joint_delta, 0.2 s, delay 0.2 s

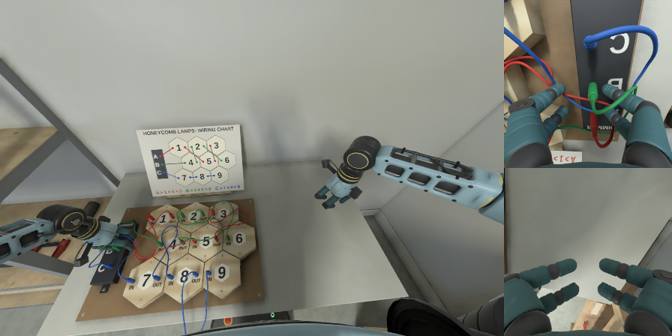R joints 76 74 -88 118 82 -83 114, 401 -306 170, -1 0 -100, 34 -94 0, 25, tips 18 -20 109, 19 21 109, -19 20 109, -19 -19 109. L joints 69 86 -103 102 -96 52 104, 371 435 54, 6 -6 -100, 5 100 -6, 49, tips 19 26 128, 19 -39 130, -19 -37 130, -19 31 129. Torso joints 774. Base. Head -5 48. Camera 127 -14 673, 67 -5 -74, -9 -100 -1

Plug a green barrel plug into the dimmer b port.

R503496501502501495505499i500500500m500500500r500501499 L502508505497515505480549t499528503i500481501m500495501r500524502 T499 B500500500
